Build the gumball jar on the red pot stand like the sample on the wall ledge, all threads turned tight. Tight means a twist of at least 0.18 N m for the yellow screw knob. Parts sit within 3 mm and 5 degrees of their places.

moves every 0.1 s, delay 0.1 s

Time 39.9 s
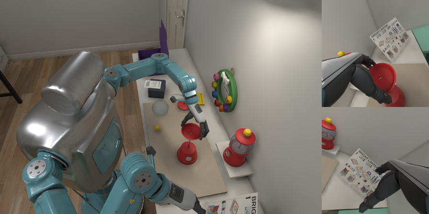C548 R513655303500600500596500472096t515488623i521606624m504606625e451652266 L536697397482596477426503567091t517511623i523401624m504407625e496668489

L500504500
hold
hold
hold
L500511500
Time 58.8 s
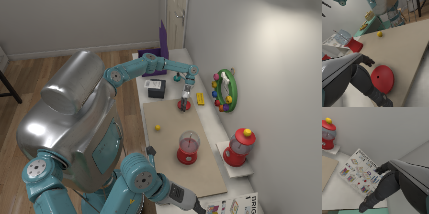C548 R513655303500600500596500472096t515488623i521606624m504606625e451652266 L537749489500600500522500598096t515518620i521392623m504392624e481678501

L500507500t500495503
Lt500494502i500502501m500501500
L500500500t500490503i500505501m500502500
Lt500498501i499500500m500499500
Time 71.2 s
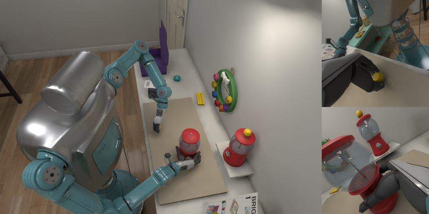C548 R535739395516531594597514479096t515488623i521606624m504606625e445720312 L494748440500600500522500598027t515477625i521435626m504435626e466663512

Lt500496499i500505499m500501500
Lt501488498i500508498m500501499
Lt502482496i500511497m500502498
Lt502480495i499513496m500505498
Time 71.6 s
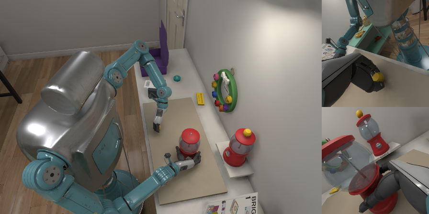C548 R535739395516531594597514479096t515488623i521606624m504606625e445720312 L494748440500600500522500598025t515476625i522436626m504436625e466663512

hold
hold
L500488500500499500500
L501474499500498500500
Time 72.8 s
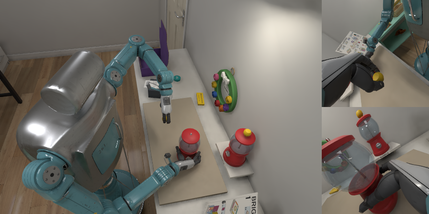C548 R535739395516531594597514479096t515488623i521606624m504606625e445720312 L508706426500600501473499596024t515476625i521436626m504436625e466657512

L524460474499481500500e533519484
L526466472499481500500
L530475468500480500500
L532484464500480500500
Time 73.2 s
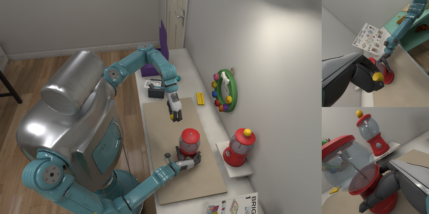C548 R535739395516531594597514479096t515488623i521606624m504606625e445720312 L518694415500600500451500587024t515476625i521436626m504436625e483666502

L535491461500481500500
L535497462500482500500
L529500467500485500500
L522501475500489499500
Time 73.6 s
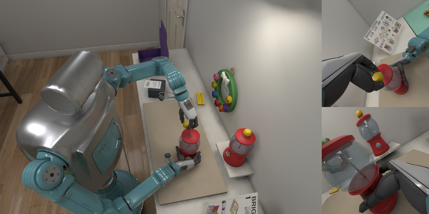C548 R535739395516531594597514479096t515488623i521606624m504606625e445720312 L532692400499600500430499572024t515476625i521436626m504436625e500671483

L512501487499494499500
hold
L500501501500499500500
hold
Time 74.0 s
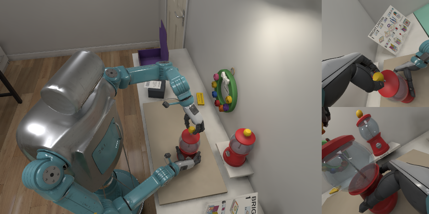C548 R535739395516531594597514479096t515488623i521606624m504606625e445720312 L535692397500600500426500567024t515476625i521436626m504436625e503672479

hold
hold
L500500500
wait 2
L501502500
L502504500
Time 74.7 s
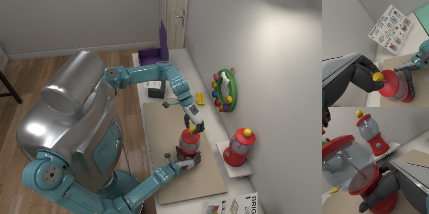C548 R535739395516531594597514479096t515488623i521606624m504606625e445720312 L535692397500600500426500567024t515476625i521436626m504436625e503672479

L501507500
L500508500
L500507500
L500506500
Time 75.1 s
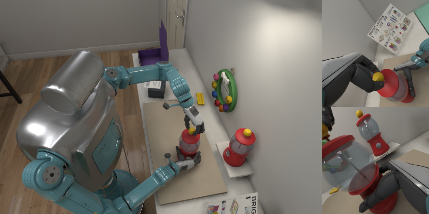C548 R535739395516531594597514479096t515488623i521606624m504606625e445720312 L535695397500600500426500567024t515476625i521436626m504436625e502673479

hold
hold
hold
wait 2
L500501500500501500500t502484496m501504498
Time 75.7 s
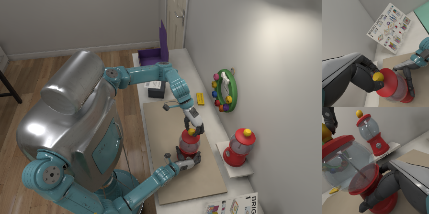C548 R535739395516531594597514479096t515488623i521606624m504606625e445720312 L535696397500600500426500567024t515476625i521436626m504436625e502674480

L500503500500504500500t502485496i499512496
L500503500500513500500t502485497i499511497
R501500500 L500502500500524500500t502486497m500503499
L499502501500537500500t501486497
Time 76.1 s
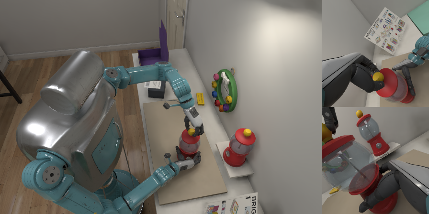C548 R535739395516531594597514479096t515488623i521606624m504606625e445720312 L535696397500600500445500584025t516476625i521436626m504437625e501674481

L499503501501546500500
L499503501501551500500t500487497i500511497
L499502501500553501500
L499502501500553501500
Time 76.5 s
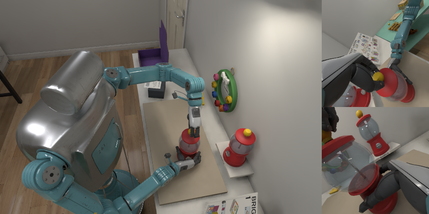C548 R535739395516531594597514479096t515488623i521606624m504606625e445720312 L535696397500600500505500600025t516476625i521435626m504436625e504674476

L499503501500553500500
L499503501500553500500
L499502501501553500500e515484460
L499502501501553500500e514471463
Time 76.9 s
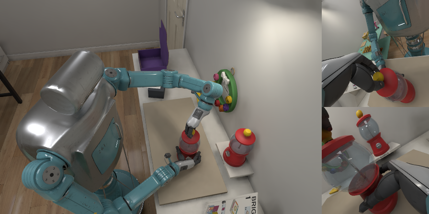C548 R535739395516531594597514479096t515488623i521606624m504606625e445720312 L534696397500600500579500562025t516476625i521436626m504436625e511671460

L499502502501552500500e511464466
L500502502501550500500e507463467
L500502501501548500500e503459468
L500502502500548500500e500453468
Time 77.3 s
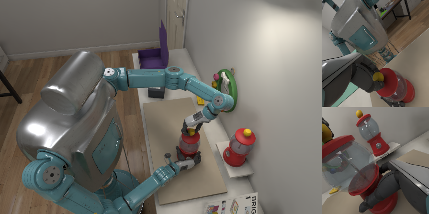C548 R535739395516531594597514479096t515488623i521606624m504606625e445720312 L534696397500600500600500503025t515476625i521436626m504437625e514655446

L501502502500550500500e495453468
L501502502500547500500e494464472
L501502502501542500500e494475479
L501502502501528500500
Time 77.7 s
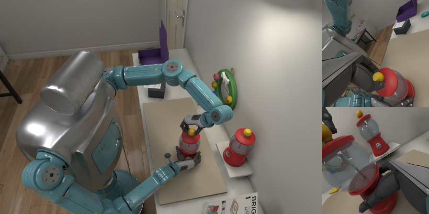C548 R535739395516531594597514479096t515488623i521606624m504606625e445720312 L535696397500600500581500441025t515476625i521436626m504437625e512640435

L501502501500513500500
L501502501500503500500
hold
Rt500501500i500499500m500499500 Lt501488498i499508498m500502500
Rt500506501i500494501m500493500 L500502501500499500500t500495499i500504499m500501500
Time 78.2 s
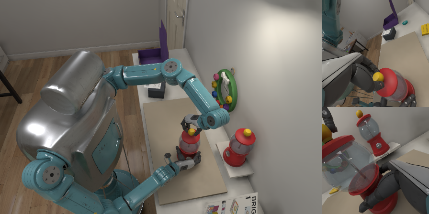C548 R535739395516531594597514479096t515488623i521606624m504606625e445720312 L535696398500600500574500433025t515476625i521436626m504437625e512639434

Rt500511501i500489501m500488500 L500502501500497500500t500501500i501500500m500500499
Rt500515501i500486501m500488500 L501501500500491500500i500499500m500499500
Rt500508501i500494501m500501500 L503500498500484500500t500501500i500498500m500498500
Rt500507502m500498501 L503500498500471500500t501502500i499497500m500497500e501504505
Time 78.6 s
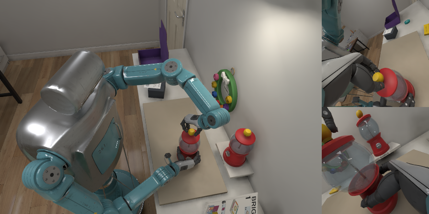C548 R535739395516531594597513479084t515498624i521594626m504599625e445720312 L535696398500600500580500439028t515478625i521435626m504435625e512640435

Rt500518503i499493502m500494501 L501500499500456500500t500504500i500496500m500497500
Rt501526501i499485501m500489500 L501500500500447500500i500492499m500493500e502500527
Rm500489500 L501500501500445500500t500500499i500493499
L500499500500445500500t500499500i500496499m500496500
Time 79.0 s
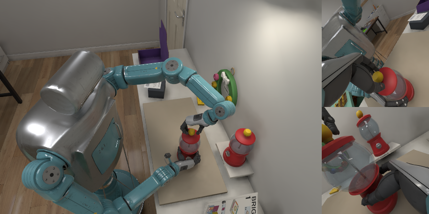C548 R535739395516531594597513479082t515500626i521593626m504600625e445720312 L536696397500600500600500499037t515481625i521428626m504429625e512640445

L499499500499445500500t500498500i499500500
L500500501499444500500i500502500e491504557
L500500501499444500500t500499500
L500500500499444500500
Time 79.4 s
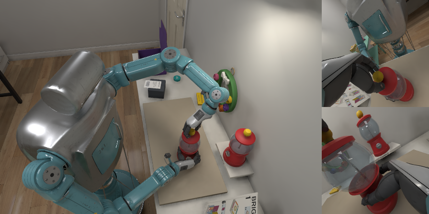C548 R535739395516531594597513479082t515500625i521593626m504599625e445720312 L536696397500600501561499579037t515479624i521427625m504427625e508641467

L499499500499445500500e477487543
L499499500499448500500
L499499500499452500500
L500500499499456500500e482469508
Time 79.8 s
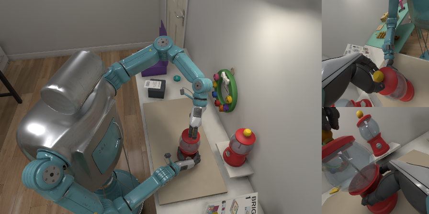C548 R535739395516531594597513479082t515500625i521593626m504599625e445720312 L535696397500600501498499600037t515479624i521427625m504427625e499634481

L500500499499462500500
L500499500500467501500
L500499500500469501500e492473488
L499501500500468501500e498488491
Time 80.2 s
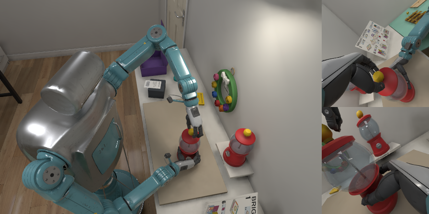C548 R535739395516531594597513479082t515500625i521593626m504599625e445720312 L535696397500600500447500585037t515479624i521427625m504427625e494620478

L500501500500466500500e504501495
L501500499500464499500e509509496
L502499499499459499500e515515489
L501500500499451500500e519512476
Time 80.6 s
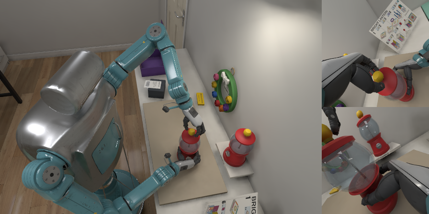C548 R535739395516531594597513479082t515500625i521593626m504599625e445720312 L535696397500600501413500549037t515479624i521427625m504427625e497623475

L501500500500446500500
L501500499500444500500e514490448
L500500499500444500500
L500500500500444500500e508495447
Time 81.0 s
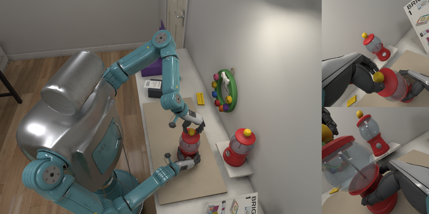C548 R535739395516531594597513479082t515500625i521593626m504599625e445720312 L536696397500600499403500474037t515479624i521427625m504427625e504621456

L500500501501444500500
L500500500501444500500e504503455
L500501500500447500500e502505462
L500500500500454500500
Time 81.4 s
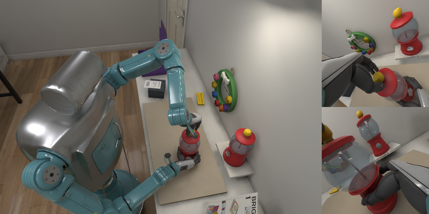C548 R535739395516531594597513479082t515500625i521593626m504599625e445720312 L535696397500600500453500412037t515479624i521427625m504427625e506622438

L500500500500467500500
L500500500500484500500
hold
hold
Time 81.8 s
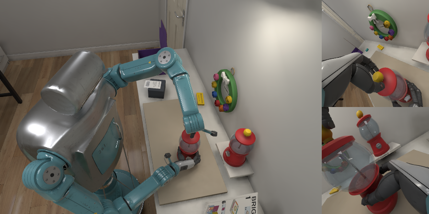C548 R535739395516531594597513479082t515500625i521593626m504599625e445720312 L535696397500600500491500400037t515479624i521427625m504427625e507625434

hold
Lt500494500i500505500m500505500
Lt500489500i500511500m500511500
Lt500497500i500502500m500501500
Lt501495498i500502499m500500499
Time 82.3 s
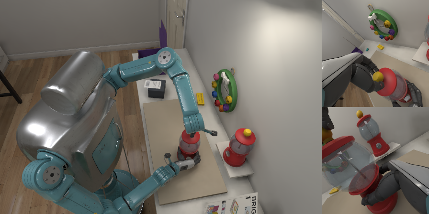C548 R535739395516531594597513479082t516500625i521593626m504599625e445720312 L535696397500600500490500401026t515475625i521433626m504433625e507625434

Lt501490497i499504498m501499499
Lt501488497i499507498m501502499
Rt500524500m500489500 L500500501500504500500t501488497i500507498m500503499
L500501501500512500500i500508498m500503499
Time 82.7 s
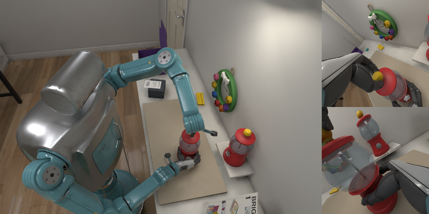C548 R535739395516531594597513479082t516500625i521593626m504599625e445720312 L535696397500600500489500401026t515473624i521433625m504432625e507625434

L500501500500525500500
L500500500500540500500e496489519
L500500501500550500500
L499500501500553500500e494490536
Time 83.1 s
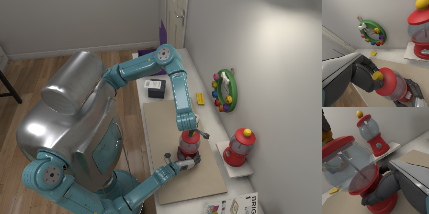C548 R535739395516531594597513479082t515500625i521593626m504599625e445720313 L535696397500600500448500415025t516473624i521433625m504433624e505621442

L499500500500553500500
L499500500500554500500e493501547
L499500501500554500500
L499500501500553500500e490513554
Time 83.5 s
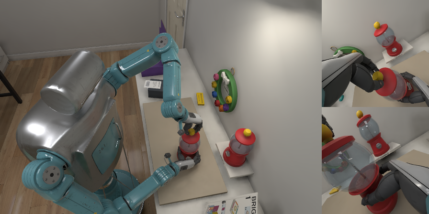C548 R535739395516531594597513479082t515500625i521593626m504599625e445720312 L535696397500600500403500476025t516473624i521433625m504433624e502621461

L499500501500553501500e490524555
L499500501500554501500
L500500502499551500500t499490498
L500500501499545500500
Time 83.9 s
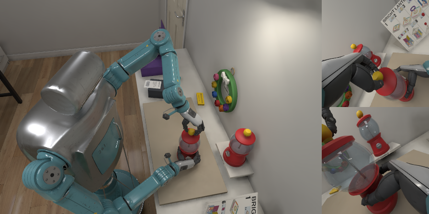C548 R535739395516531594597513479082t515500625i521593626m504599625e445720312 L535696397500600501414499551025t516472624i521432625m504432624e498630481

L501500501499541501500
L501500501499539501500
L501500501499539501500e507529504
L501500501500541500500e513539499
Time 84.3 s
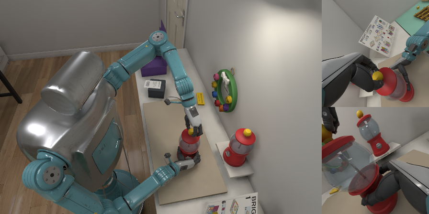C548 R535739395516531594597513479082t515500625i521593626m504599625e445720313 L535696398500600500458500591025t515472624i521432625m504432624e498639485

L501500501500546500500e516537488
L501500501500551500500
L501501501500554500500
L501501500500554500500
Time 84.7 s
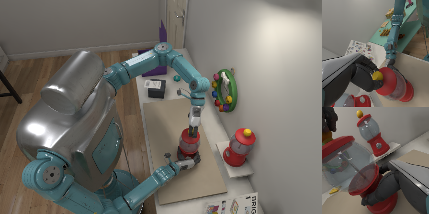C548 R535739395516531594597513479082t515500625i521593626m504599625e445720313 L535696398500600500535500594025t515472624i521432625m504432624e505650477

L501500500500554500500e520503453
L501500501501554500500
L501500500501554499500e512495449
L501500500500554499500
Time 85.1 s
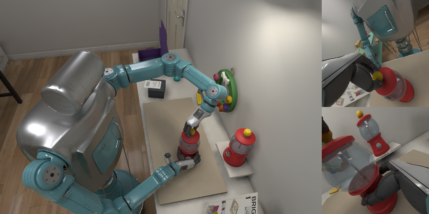C548 R535739395516531594597513479082t515500625i521593626m504599625e445720313 L535696398500600500591500542025t514472624i521432625m504432624e513651456

L501500500500554499500e504493454
L501500500501552500500e500482457
L501500500501547500500e496472464
L500500500501538499500e495474475
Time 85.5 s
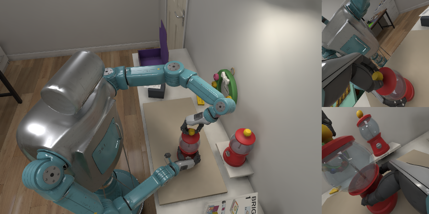C548 R535739395516531594597513479082t515500625i521593626m504599625e445720313 L535696398500600500597500477025t514472624i521433625m504432624e513644439

L500500501500522499500
L500500501500508500500t502490497m500504499
hold
hold
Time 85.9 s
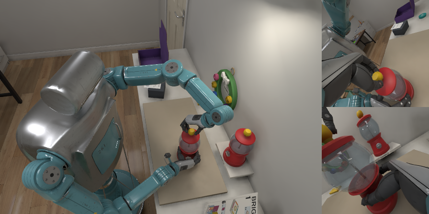C548 R535739395516531594597513479082t516500625i521593626m504599625e445720313 L535696398500600500587500451025t514473624i521433625m504433624e512641436

L500500500500498500500t502492498i500505499m500502499
L501500500500495500500t500498500i500501500m500501500
L501500500500489500500t500501500i500499500m500499500
L500500500500481500500t500501500i500498500m500498500
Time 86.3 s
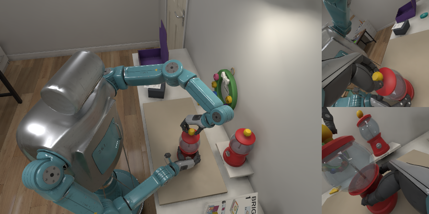C548 R535739395516531594597513479082t515500625i521593626m504599625e445720313 L536696398500600500591500458027t514474624i521432625m504432625e513642436

L500500500500467500500t500502500i500498500m500498500e501500517
L500500500500455500500t500502500i500497500m500497500
L500500500500449500500t500503500m500498500e497497540
L500500500499447500500
